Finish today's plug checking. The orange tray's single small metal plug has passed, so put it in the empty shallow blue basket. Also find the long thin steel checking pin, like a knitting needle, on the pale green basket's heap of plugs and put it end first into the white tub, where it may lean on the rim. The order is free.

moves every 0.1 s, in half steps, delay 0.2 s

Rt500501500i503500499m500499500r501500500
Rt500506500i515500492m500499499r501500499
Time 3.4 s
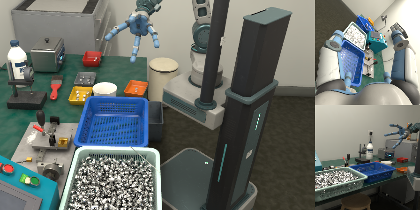C532 R483614545482529406402497518160t500407658i593500658m500593658r407500658e547565622

Rt500528507i515500492m500484505r516500505
Rt500529506i515500491m500484505r516500505
Rt500529504i515500491m500483505r517500505
Rt500530500i514500490m500483503r517500503
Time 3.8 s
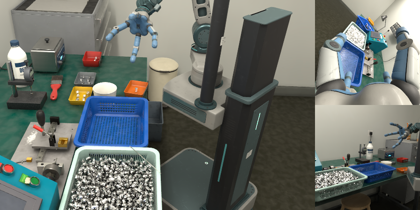C532 R483614545482529406402497518145t500422661i605500652m500586659r414500659e547565622

Rt500529498i513500490m500483503r517500503
Rt500527495i507500494m500483502r517500502
Rt500519494i505500495m500483501r517500501
Ri505500495m500483500r517500500
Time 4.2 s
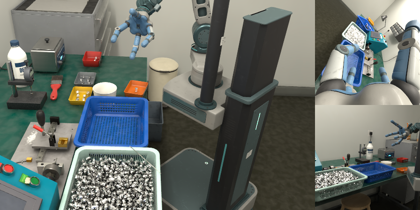C532 R483614545482529406402497518088t500459663i621500641m500566664r434500664e547565622

Ri503500496m500483499r517500499
Rm500483499r517500499
Rm500486498r517500498
Rm500489498r516500497
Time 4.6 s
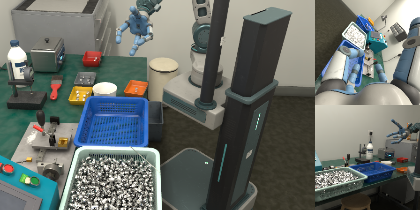C532 R483614545482529406402497518055t500474657i626500636m500547664r453500664e547565622

R503506506502504498500r516500496
R507516515503508495500i504500497m500494497r516500495
R513528528509516492500m500495498r516500495
R517540542512522488500m500496497r515500494
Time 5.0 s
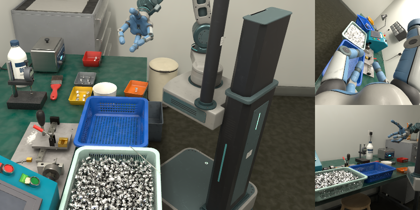C532 R484615545481530407402498520042t500474657i622500639m500535662r472500661e548565622

R520548549514526486500m500495497r515500493
R521554553516528485500r514500493
R521554553516530485500m500497498r514500492
R521554553516530485500m500498499r513500491
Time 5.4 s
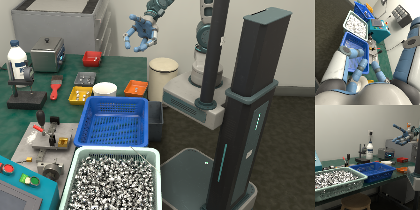C532 R487624555469540414407504536036t500474657i626500636m500529659r489500654e558564622

R520554551516528483500r513500491
R519554552518528483500r512500490e556502483
R521554553518528485500r512500490e555502475
R524552551516530485500r511500489e548500474
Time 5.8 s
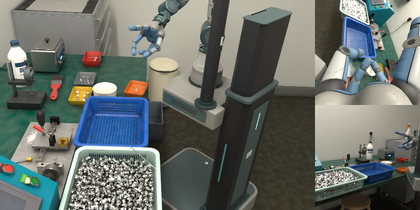C532 R491636566457553427418509556034t500474657i626500636m500527658r505500645e572563621

R519554552516530483500r511500489e541500475
R515556552516530483500r509500489e531500479
R516556548516530485500r506500491
R514558546516530485500r504500493
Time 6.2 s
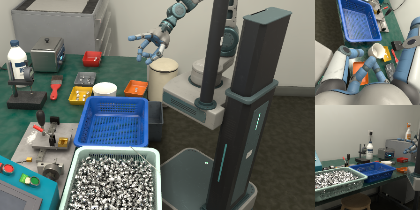C532 R495649578449566445433510574034t500474657i626500636m500527658r518500633e582564616

R509562543516528483500r502500494
R508566537516528483500r502500494
R501568532516528485500r501500495
R496570525516528485500r501500495
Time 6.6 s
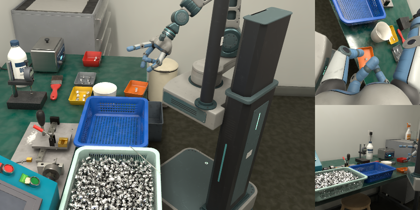C532 R498662589448577464452508587034t500474657i626500636m500527658r523500624e584564614

R490566514514524488500r501500495
R487560504511520490500r501500494
R486548500509516492500r501500494
R488534498505510495500r501500494
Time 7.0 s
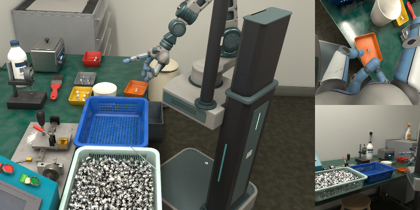C532 R496677593451585482470503595034t500474657i626500636m500527658r524500618e575565612

R493520497504504497500r500500495
R498508498502502500500r500500495
Rr500500495
Rr500500495
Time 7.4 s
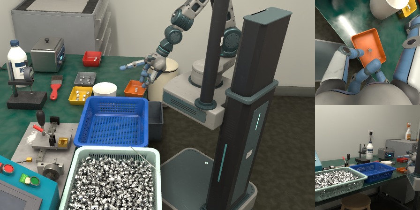C532 R494684593453587488476500597034t500474657i626500636m500527658r525500611e566568610

Rr500500495
R493504497r500500495e487500504
R481508493r499500495
R472516492r499500495
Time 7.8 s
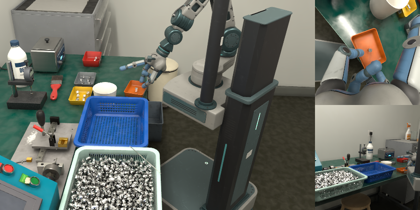C532 R494684593452587488477500597034t500474657i626500636m500527658r525500606e566568610

R470522491r499500495
R476524492
R483520495
R492512499
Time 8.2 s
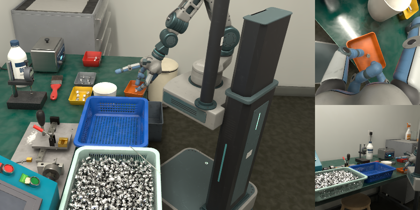C532 R489688591452587488476500597034t500474657i626500636m500527658r524500600e558570609

hold
R500500500
hold
Rt500502500m500498500
Rt500511501m500494501
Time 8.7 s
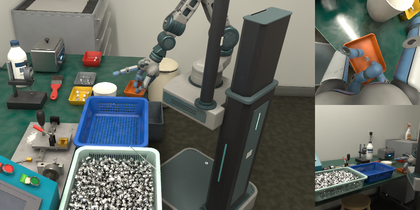C532 R487690591452587488476500597034t500474657i626500636m500527658r523500598e554571608

Rm500494501
Rt500510500m500494501
Rm500493500
Rm500493499
Rm500492499
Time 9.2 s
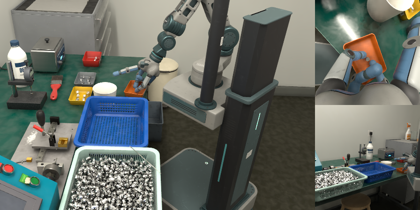C532 R487690591452587488476500597018t500484658i626500636m500521659r523500598e554571608

hold
Rm500493499
Rt500501499m500491497
Rt500502499m500489496
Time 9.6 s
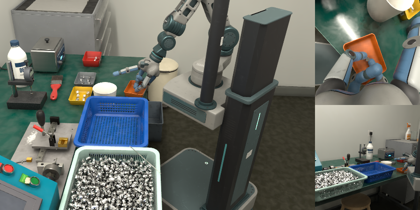C532 R487690591452587488476500597010t500486658i626500636m500515659r523500598e554571608

Rt500504498m500488494
Rt500506497m500490494
Rt500508496m500493496
R500490500
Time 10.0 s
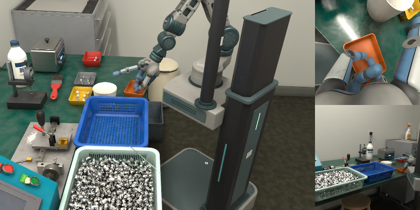C532 R487690591452587488476500597008t500484658i626500636m500511658r523500598e554571608

R500472500500496500500
R499448492500492500500
R495428483500490500500
R489424459500484502500
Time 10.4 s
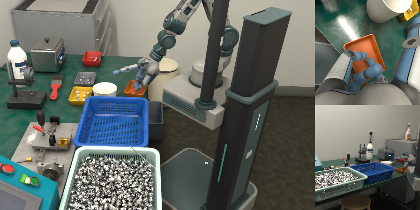C532 R487687591452587488475500597008t500486657i626500636m500512658r523500598e557570609

R485434435498480502500e517484516
R483450418498478500500e484488517
R479466410500478500500e459494511
R478480404500480500500e443498501
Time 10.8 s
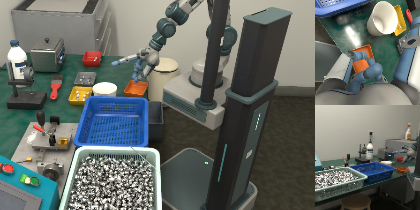C532 R485672583453586482465500594008t500486657i626500636m500513658r523500598e565566613

R480488400500480500500e432500491
R478494400498480502500e426500482
R480496400498480502500e428500471
R480498402498480502500e431502463
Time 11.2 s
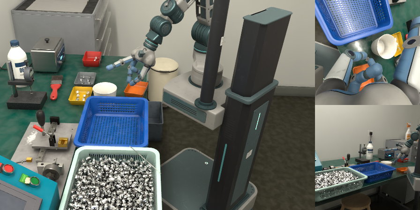C532 R481667562457586475451501587008t500486657i626500636m500513658r523500598e553565613

R480498402500480502500e438506455
R480496400500480502500e445510448
R480496400498480502500
R480496404498480502500
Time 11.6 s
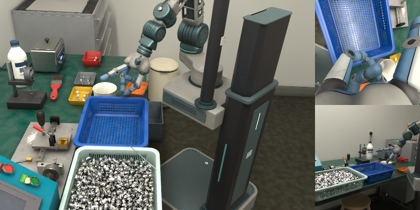C532 R476666541460586468438500579008t500486657i626500636m500513658r523500598e538566605

R482498412498480500500
R483498422498484500500
R487498435498488502500
R490498453498490502500
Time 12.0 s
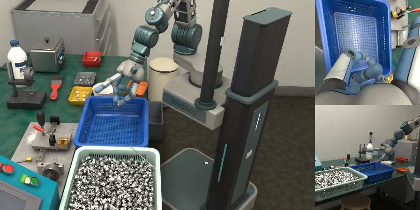C532 R472666520465586462427500569008t500486657i626500636m500513658r523500598e528568593

R493498467498492500500
R495498481
hold
hold
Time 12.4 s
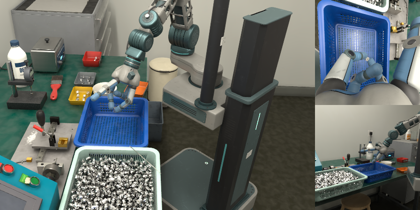C532 R470665508467585459422500563008t500486657i626500636m500513658r523500598e523571587

hold
R502504500
R502520500
R500540500
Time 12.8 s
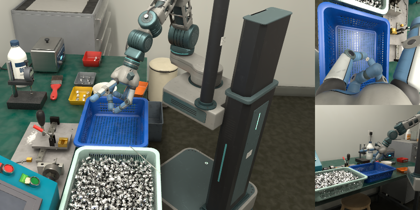C532 R470665507468585459422500562008t500486657i626500636m500513658r523500598e523571586

R498564500
R500580500
R502580502
R500566502
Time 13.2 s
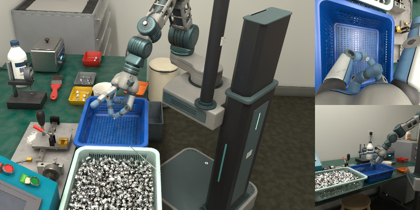C532 R470673507468585459422500562008t500486657i626500636m500513658r523500598e521573582

R500548502
R500532500
R500516500
R500506500
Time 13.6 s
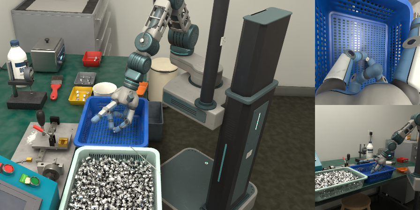C532 R470688507468585459422500562008t500486657i626500636m500513658r523500598e516579575

hold
hold
Rt500494500m500506500
Rt500491500
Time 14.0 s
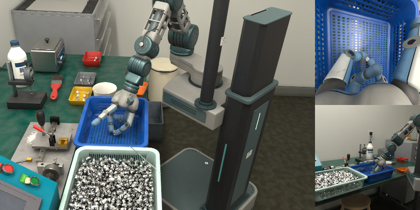C532 R470690507468585459422500562008t500486657i626500636m500513658r523500598e516580574

Rt500490499m500507500
Rt500495500
Rt500502501m500501500
Rt500505501m500499499
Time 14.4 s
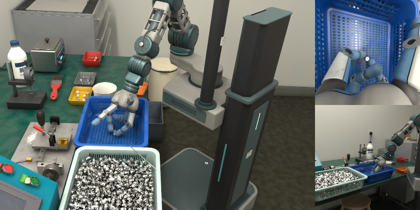C532 R470690507468585459422500562020t500478657i626500636m500518658r523500598e516580574

hold
Rt500503500
hold
hold
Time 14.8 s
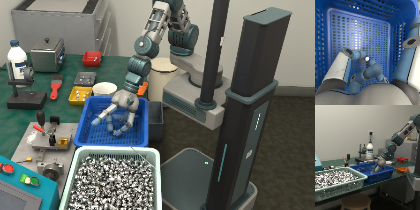C532 R470690507468585459422500562018t500481658i626500636m500518658r523500598e516580574

R502480502500494500500
R503456504500490502500
R506434501500482502500
R511422492500474500500
R515426479500468500500
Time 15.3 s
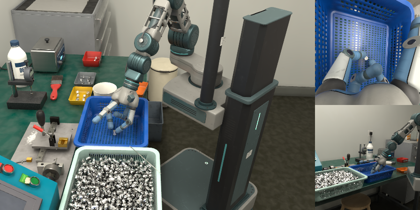C532 R470686508468585458420500559017t500482658i626500636m500518657r523500598e517578577

R517440469500464502500
R520458460500462502500
R521470456500462502500
R523480452500462500500
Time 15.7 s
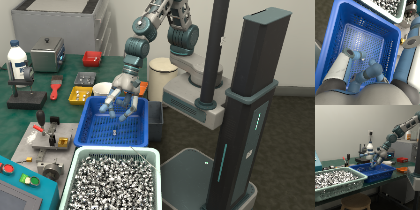C532 R474671504478585452408499540017t500482658i626500636m500518657r523500598e519572584

R522486448500464500500
R522490446500464502500
R522492446498464502500
R522494446498462500500
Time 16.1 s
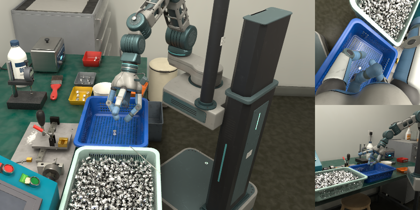C532 R479666493491585448401498513017t500482658i626500636m500518657r523500598e515573580

R522494446500462500500
R524494446500464502500
R524494446498464502500
R524492446498464502500e475528456
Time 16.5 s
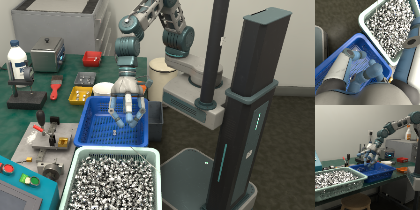C532 R484664482505585447401496485017t500482658i626500636m500518657r523500598e509576572

R522494446500464502500
R524494447500464500500
R520494450500466500500
R516496459500472502500
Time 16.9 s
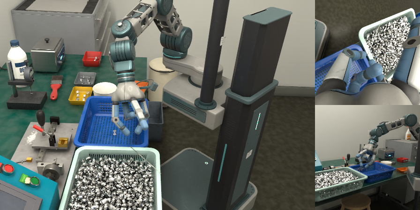C532 R489663470518585450409495459017t500482658i626500636m500518657r523500598e504582562

R515496467498478502500
R512496476498484500500
R507498483500490500500
R503498491500494500500
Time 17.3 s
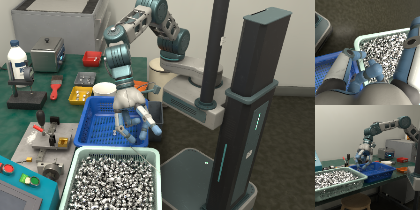C532 R493662461527585455420494440017t500482658i626500636m500518657r523500598e500586552

R502500498
hold
hold
hold
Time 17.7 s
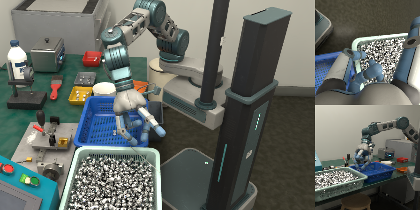C532 R494662458529585457424494436017t500482658i626500636m500518657r523500598e498587549

hold
Rt500504500m500498500
hold
hold
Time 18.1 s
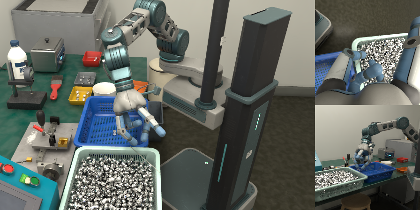C532 R494662458529585456424494436017t500482658i626500636m500518657r523500598e498587549

hold
hold
hold
hold
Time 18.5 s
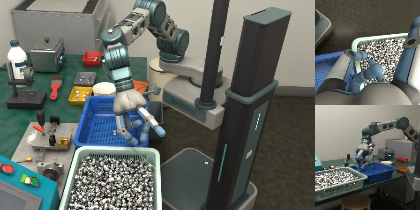C532 R494662458529585456424494436011t500486658i626500636m500516657r523500598e498587549

hold
hold
hold
hold
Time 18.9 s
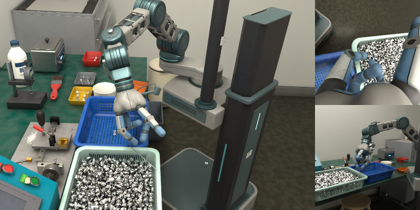C532 R494662458529585456424494436011t500486658i626500636m500516657r523500598e498587549

hold
R505516493i501500499
R508534489
R514548484
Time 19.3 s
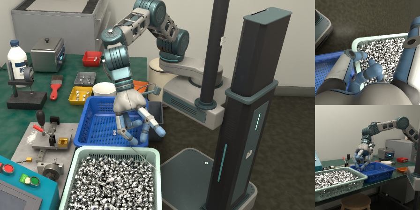C532 R494662458529585456424494436011t500486658i626500636m500516657r523500598e498587549

R514550484
R510540486
R505528491
R503514495
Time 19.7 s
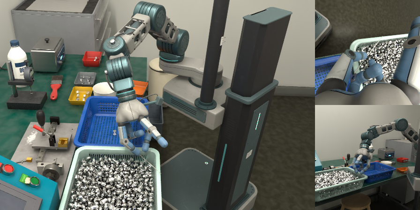C532 R497671455530585457424494436011t500486658i627500635m500516657r523500598e498591545

hold
hold
hold
hold
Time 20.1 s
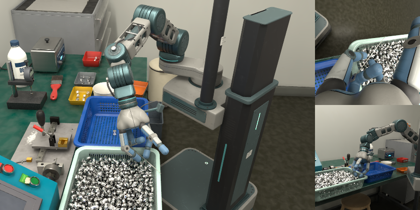C532 R497675454530585456424494436011t500486658i627500635m500516657r523500598e498593543

hold
Rt500502500m500499500
hold
Rt500502500
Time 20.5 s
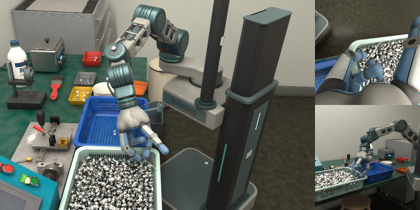C532 R497674454529585456424494436011t500486658i627500635m500516657r523500598e499592543

Rt500503499m500499500
Rt500503499m500499500
Rt500503499
Rt500503499m500499500
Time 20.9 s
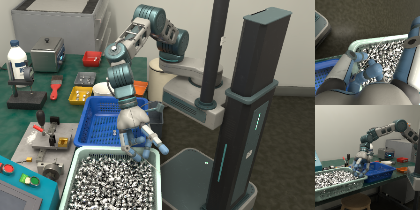C532 R497674454529585456424494436008t500488658i627500635m500515657r523500598e499592543

Rt500503499m500499500
Rm500499500
Rm500498500
hold
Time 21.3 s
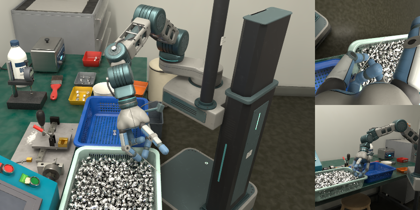C532 R497674454529585456424494436003t500492656i627500635m500514657r523500598e499592543

hold
Rm500497499
hold
Rt500501499m500497498
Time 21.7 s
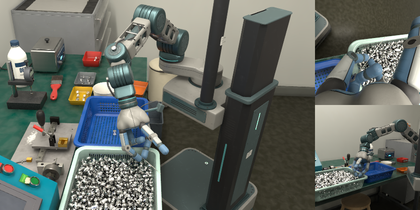C532 R497674454529585456424494436001t500493656i627500635m500513658r523500598e499592543

Rt500502499m500497498
hold
Rt500503499
Rm500498500
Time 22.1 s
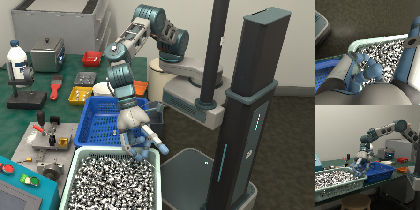C532 R497674454529585456424494436000t500493656i627500635m500512657r523500598e499592543

Rm500499500
hold
hold
hold
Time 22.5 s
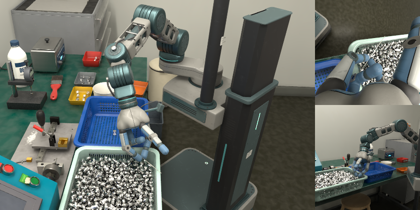C532 R497674454529585456424494436000t500494656i627500635m500513658r523500598e499592543

hold
hold
hold
R500498500
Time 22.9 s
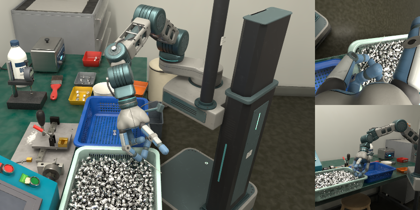C532 R497674454529585456424494436000t500495656i627500635m500513658r523500598e499592543

R500486500
R500468500500498502500
R502450500503494508500
R499440506506490513500
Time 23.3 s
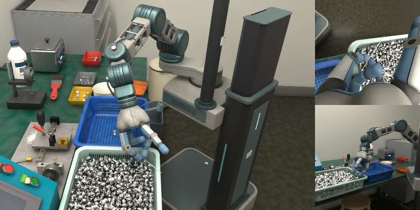C532 R497673454529585456424494436000t500495656i627500635m500513658r523500598e499592543

R485446535509486521500
R470458566512484526500
R463470587512482526500
R461478596512482524500e521478566
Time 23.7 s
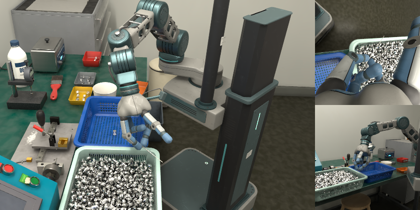C532 R496662457524589462429489430000t500495656i627500635m500513658r523500598e501586546

R457486600512484522500
R457488600510486523500
R459490598510486523500
R457490600511486520500
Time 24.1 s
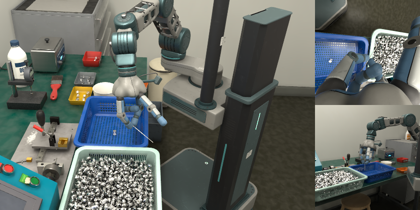C532 R487657477511595471441483421000t500495656i627500635m500513658r523500598e506581560

R457492600511486520500
R457492600512484522500
R457490600512484522500
R457490600512486522500
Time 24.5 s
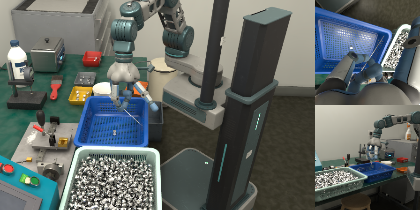C532 R477655498499598478453480414000t500495656i627500635m500513658r523500598e512575574

R457492600510486523500
R457492600510486523500
R457492600512486522500
R457492598511486520500
